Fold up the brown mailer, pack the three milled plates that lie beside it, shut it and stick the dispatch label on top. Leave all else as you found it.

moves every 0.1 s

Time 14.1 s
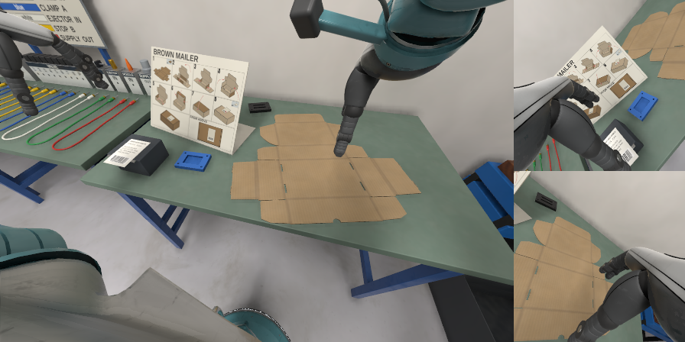C548 R532541311500600500544500590096t515488623i521606624m504606625e586501255 L410535329500600500456500410096t515512623i521394624m504394625e367541273 E526549

hold
R500497500 L500497499
R499489499e499494499 L499490499e503500512
R499480498e498487497 L499481499e504495516
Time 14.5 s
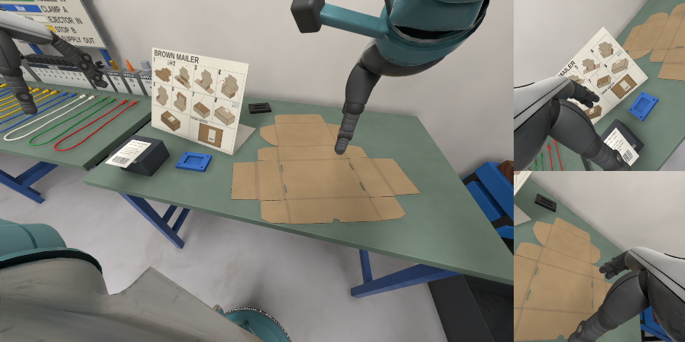C548 R533540311500600500544500590096t515488623i521606624m504606625e586503255 L410534330500600500456500410096t515512623i521394624m504394625e368543276 E526549

R499474498501500500500e497482495 L500474499501500500500e504486514
R500474499e496482495 L500474499e504482512
R501480501e497485496 L500479500e503484509
R501485501e497487498 L501484501e502486505
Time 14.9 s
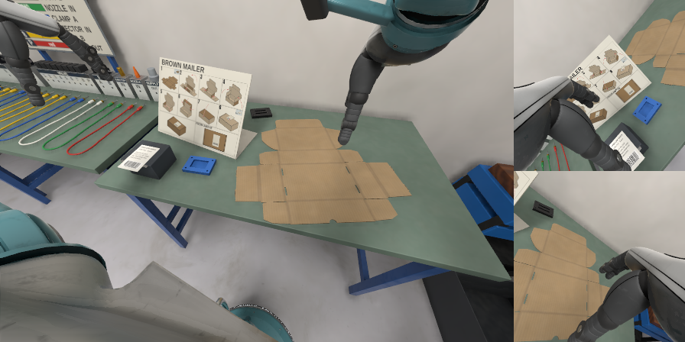C548 R534538315500600501544500590096t515488623i521606624m504606625e587503257 L412533333500600500456500410096t515512623i521394624m504394625e371545285 E526549

R500487501e498487498 L501487501e502487502
R500492501499500500500e498490499 L501492501e502492503
R501499502 L500498502499500500500e503500505
R501502502 L500501502e502502504
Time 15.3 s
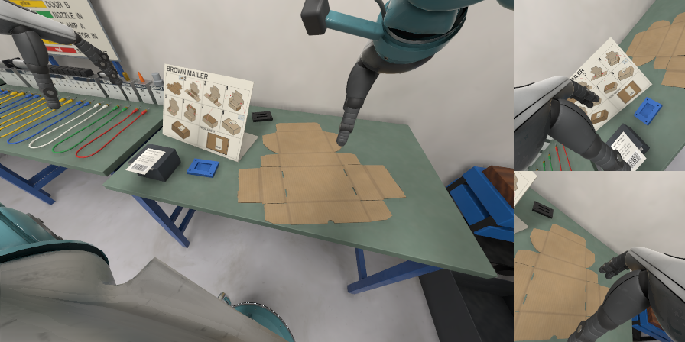C548 R536541318500600499544501590096t515488623i521606624m504606625e587505259 L413536336500600500456500410096t515512623i521394624m504394625e373547289 E526549

hold
hold
hold
B500499501
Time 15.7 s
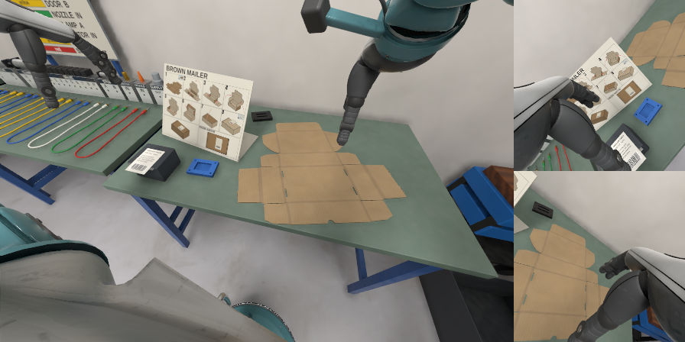C548 R536541317500600500544500590096t515488623i521606624m504606625e587505259 L413535336500600500456500410096t515512623i521394624m504394625e373547289 E526549

B503493507
B507483518
B511472530
B515462541
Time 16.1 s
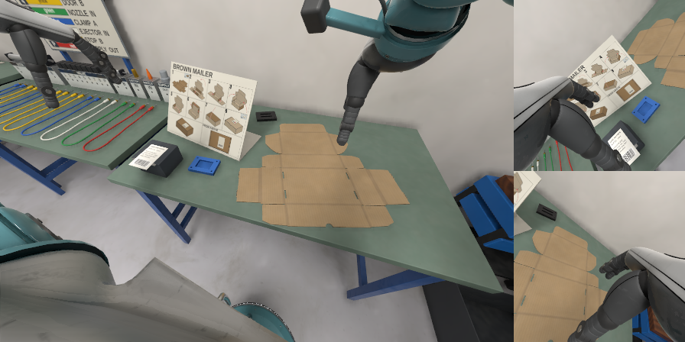C548 R536541317500600500544500590096t515488623i521606624m504606625e586505257 L413535336500600500456500410096t515512623i521394624m504394625e373547291 E526549

B519454549
B522449556
B524445560
B525443563
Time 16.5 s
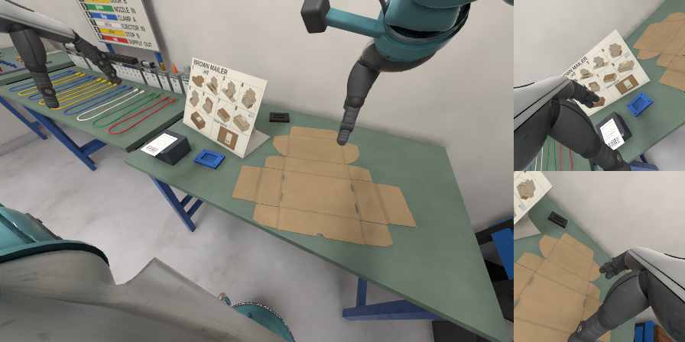C548 R536541317500600500544500590096t515488623i521606624m504606625e585505257 L413535336500600500456500410096t515512623i521394624m504394625e372547292 E526549

B525443562
B523446560
B521450555
B518457547
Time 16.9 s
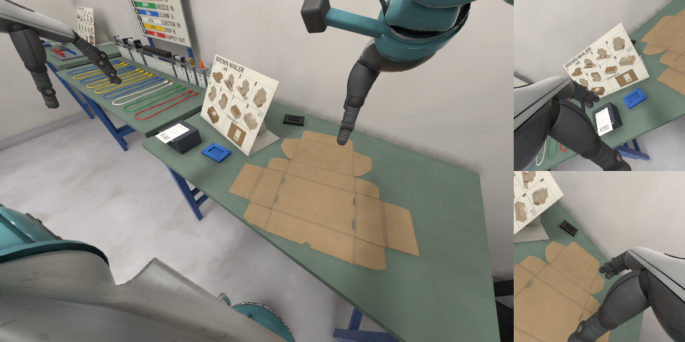C548 R536541317500600500544500590096t515488623i521606624m504606625e585505257 L413535336500600500456500410096t515512623i521394624m504394625e372547292 E526549

B515465538
B511474528
B506485517
hold
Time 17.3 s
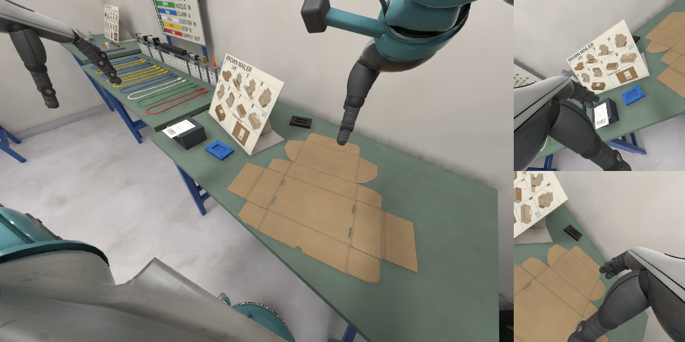C548 R536541317500600500544500590096t515488623i521606624m504606625e587505258 L413535336500600500456500410096t515512623i521394624m504394625e373547289 E526549

hold
hold
hold
hold
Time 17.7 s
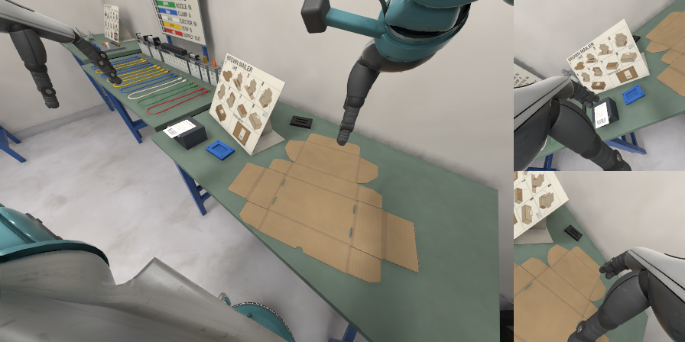C548 R536541317500600500544500590096t515488623i521606624m504606625e587505259 L413535336500600500456500410096t515512623i521394624m504394625e373547289 E526549

hold
L500500500
hold
hold
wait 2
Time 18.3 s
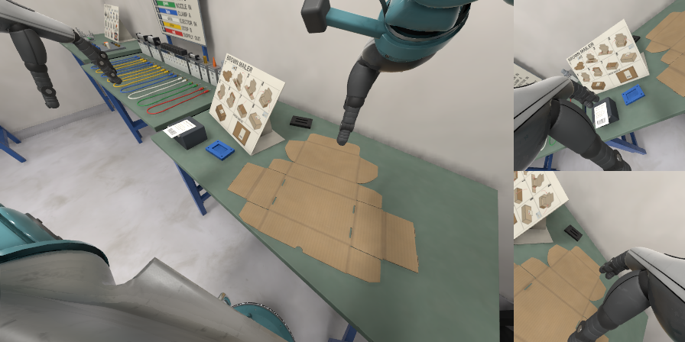C548 R536541317500600500544500590096t515488623i521606624m504606625e587505259 L413535336500600500456500410096t515512623i521394624m504394625e373547289 E526549

E488500
E461500
E431501
E412501
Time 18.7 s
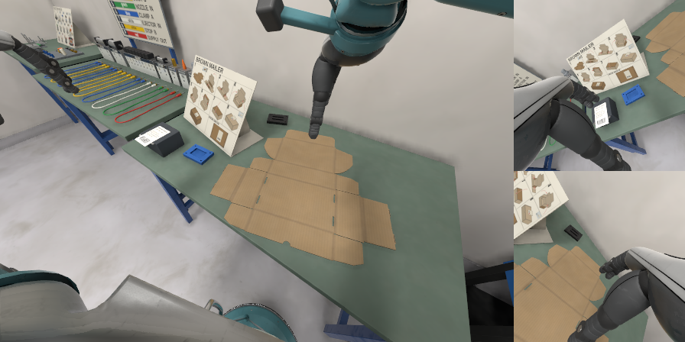C548 R519541323500600500527500596096t515488623i521606624m504606625e580505275 L395535318500600500474500404096t515512623i521394624m504394625e365547265 E515549

E414501
E439500
hold
hold
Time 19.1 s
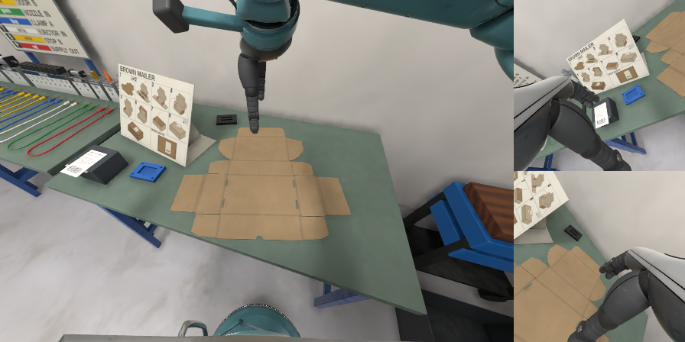C548 R494541326500600500501500600096t515488623i521606624m504606625e566505296 L376535290500600500499500400096t515512623i521394624m504394625e360547231 E501549

hold
hold
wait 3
Rm500497500
Ri498500500m500480498
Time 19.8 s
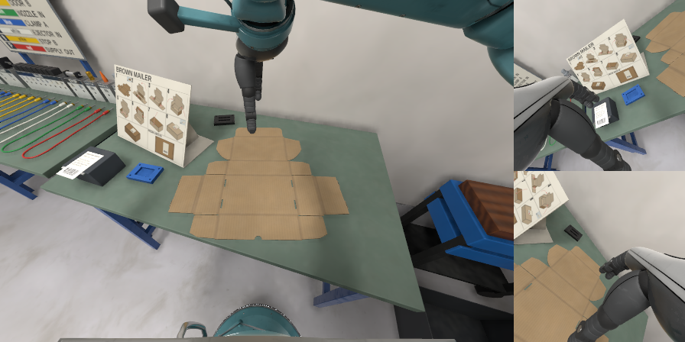C548 R494541326500600500500500600096t515488623i521606624m504604625e566505296 L375535289500600500500500400096t515512623i521394624m504394625e360547230 E500549

Ri496500500m500453483
Ri495500500m502445459
Rm502462455
Ri498500500m502486468
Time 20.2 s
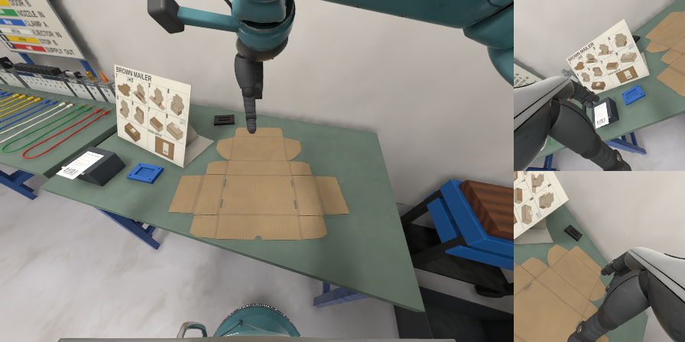C548 R494541326500600500500500600071t515488623i516604624m506545582e566505296 L375535289500600500500500400096t515512623i521394624m504394625e360547230 E500549

hold
hold
hold
hold
L500502501
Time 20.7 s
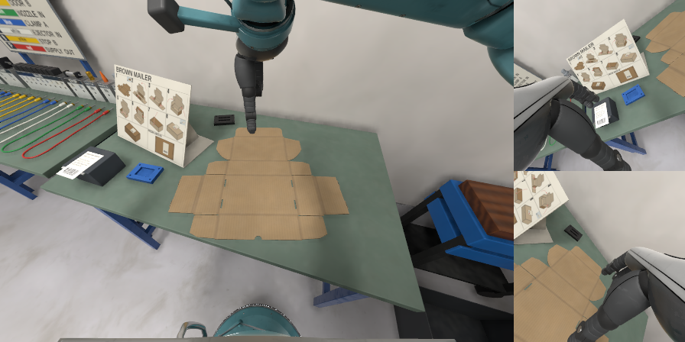C548 R494541326500600500500500600072t515488623i516605624m506544575e566505296 L375535289500600500500500400096t515512623i521394624m504394625e360547230 E500549

L500504503500501499500
L500506506500501497500
L500509508500501496500e501507502
L501511510500502496500e502510506
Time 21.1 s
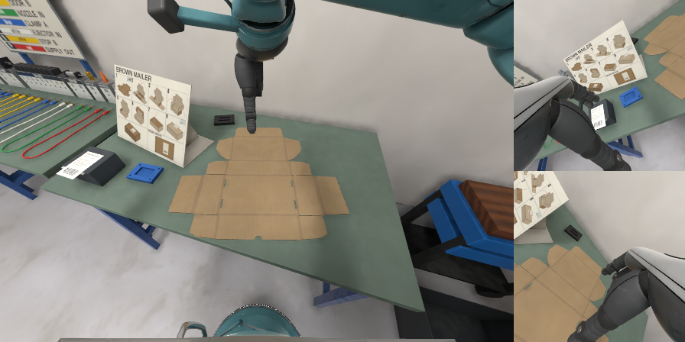C548 R494541326500600500500500600072t515488623i516606624m506544575e566505296 L376538291505600499498500400096t515512623i521394624m504394625e360549230 E500549

L502513513500503495500e502511506
L504516515500504494500e502511505
L505519517499504494500e503515508
L507520520500504494500e504516510
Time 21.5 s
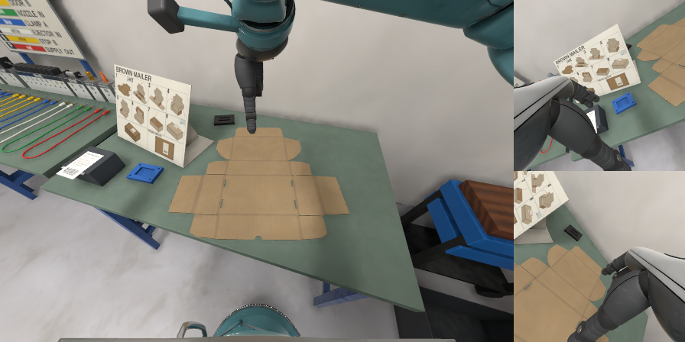C548 R494541326500600500500500600072t515488623i516606624m506544575e566505296 L378545298513599498493499400096t515512623i521394624m504394625e361554233 E500549

L510522522501505493500e505516511
L513524525500507492500e505516511
L517524528500507492500e506516515
L522525529501508492500e508518517
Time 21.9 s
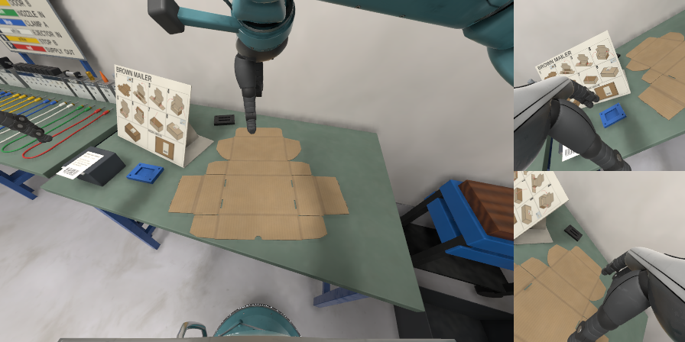C548 R494541326500600500500500600072t515488623i516606624m506544575e566505296 L384555309524597496483500401096t515512623i521394624m504394625e363560238 E500549

L527526531501509493500e509518520
L531526532501509493500e510517522
L536525533502510493500e512516524
L541523532502511494500
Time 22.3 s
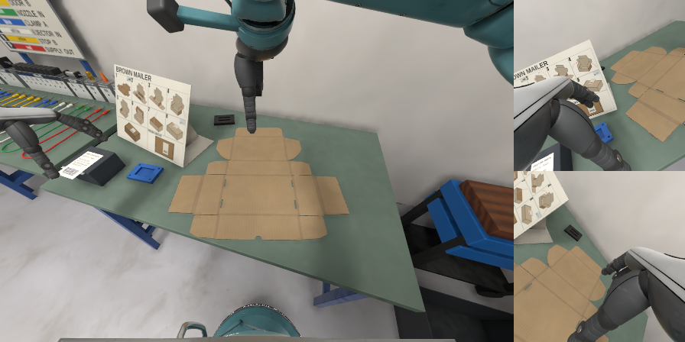C548 R494541326500600500500500600072t515488623i516606624m506544575e566505296 L399566323533594493469504405096t515512623i521394624m504394625e368567247 E500549

L546521531502512495500
L550520530502512497500e515509529
L553519529503513498500e515505529
L555518525503513499500e516502528
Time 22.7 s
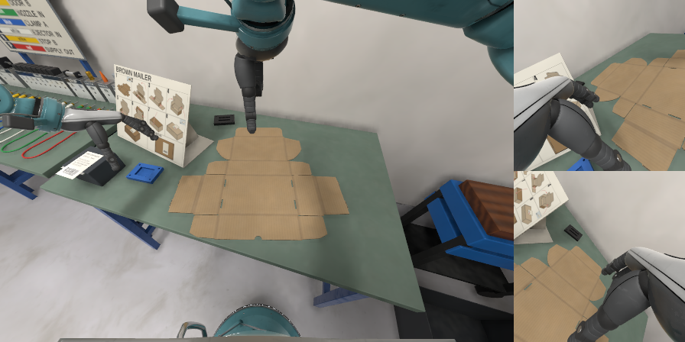C548 R494541326500600500500500600072t515488623i516606624m506544575e566505296 L420574335534593489451508413096t515512623i521394624m504394625e374570260 E500549

L556516522504513500500e517500528
L556515519504513501500e517497528
L555514516504513502500e517495528
L552514512504513503500e517492526
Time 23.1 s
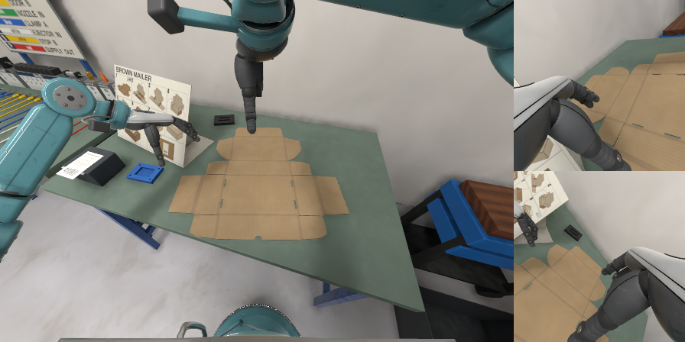C548 R494541326500600500500500600072t515488623i516606624m506544575e566505296 L444581342529595487435510425096t515512623i521394624m504394625e382569273 E500549

L549513509505512505500e516490524
L545512507506511506500e516489523
L540513506505511506500e516488521
L535513504505510506500e515487519
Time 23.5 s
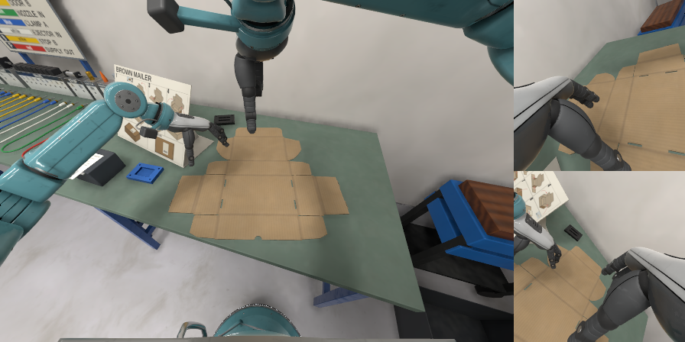C548 R494541326500600500500500600072t515488623i516606624m506544575e566505296 L462587345519598489423508437096t515512623i521394624m504394625e389564283 E500549

L530512503505509506500e513487516
L526511502505509506500e512487515
L521510502505508506500e511487513
L517510502505506506500e510488510
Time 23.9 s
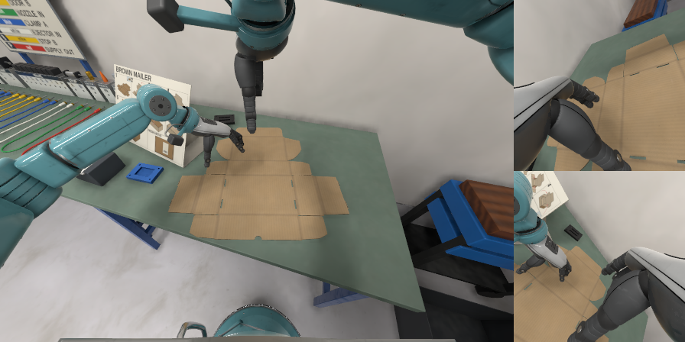C548 R494541326500600500500500600072t515488623i516606624m506544575e566505296 L472591347508600495415504448096t515512623i521394624m504394625e394558289 E500549

L513508502504505506500e509489509
L510507501503504505500e507491507
L507506501503503504500e505493505
L505504501502503503500e504494503
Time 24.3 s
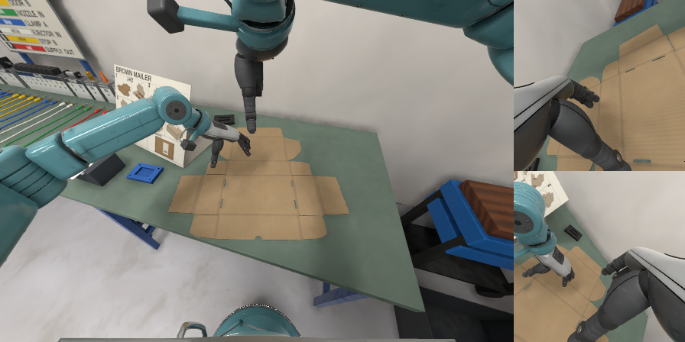C548 R494541326500600500500500600072t515488623i516606624m506544575e566505296 L475595347501600499412500453096t515512623i521394624m504394625e398554293 E500549

L503502500e502496502
hold
L500501500500500500500
hold
L500500500
